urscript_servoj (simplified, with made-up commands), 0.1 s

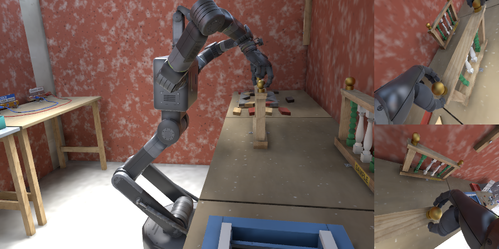R joints 146 30 -117 117 100 -90 113, 410 -151 1087, -7 0 -100, 77 -64 -5, 46, tips 15 17 124, 24 77 126, 6 78 126, -10 40 66, -21 39 59. L joints 140 71 -112 120 105 -66 13, 409 248 1085, 0 1 -100, -81 59 1, 46, tips 15 -16 124, 24 -77 125, 6 -77 125, -10 -40 66, -22 -39 60. Torso joints 252. Base. Camera 368 -1399 1267, -22 94 -27, 98 21 -6
right: servoj([2.5453, 0.5234, -2.0492, 2.0457, 1.7436, -1.5791, 1.9801])
right: rq_move(133)
right: set_thumb([0.015, 0.017, 0.124])
right: set_index([0.024, 0.077, 0.126])
right: set_middle([0.006, 0.078, 0.126])
right: set_ring([-0.010, 0.040, 0.066])
right: set_little([-0.021, 0.039, 0.059])
left: servoj([2.4383, 1.2352, -1.9488, 2.0869, 1.8316, -1.1528, 0.2268])
left: rq_move(133)
left: set_thumb([0.015, -0.016, 0.124])
left: set_index([0.024, -0.077, 0.125])
left: set_middle([0.006, -0.077, 0.125])
left: set_ring([-0.010, -0.040, 0.066])
left: set_little([-0.022, -0.039, 0.060])
set_torso([0.252])
set_base([0.000, 0.000, 0.0000])

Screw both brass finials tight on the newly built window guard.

right: servoj([2.5511, 0.5987, -2.0306, 2.1349, 1.6435, -1.5041, 1.8846])
right: rq_move(132)
right: set_thumb([0.015, 0.016, 0.124])
right: set_middle([0.006, 0.077, 0.126])
left: servoj([2.5157, 1.1779, -2.0004, 2.2018, 1.5828, -1.2520, 0.8447])
left: set_index([0.024, -0.076, 0.125])
left: set_little([-0.021, -0.039, 0.060])
set_base([0.000, 0.000, 0.0001])
